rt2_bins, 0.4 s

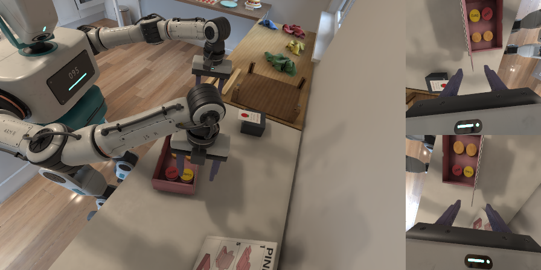R 612 -224 257, -1 0 -100, 100 3 -1, 76. L 593 99 261, -2 -1 -100, -100 -6 2, 66. Base. Camera 636 -482 740, -5 64 -77, 98 16 8

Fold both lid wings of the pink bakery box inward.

0 128 128 128 128 128 128 103 129 129 127 127 128 127 124 128 128 128
